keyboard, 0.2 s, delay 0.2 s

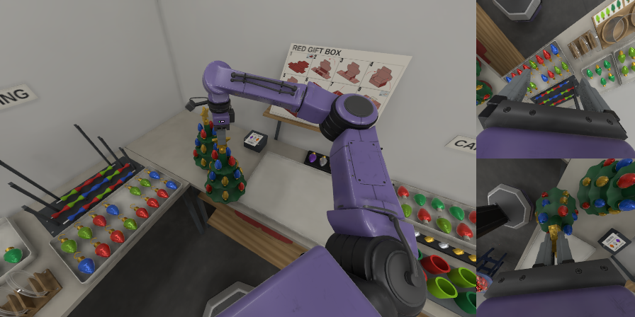R -61 370 453, -3 100 -1, -19 0 98, 12. L -553 287 108, 1 100 0, -96 1 -27, 94. Base. Head -28 46. Camera 711, 0 72 70, 100 0 0

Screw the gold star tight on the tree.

R> x12
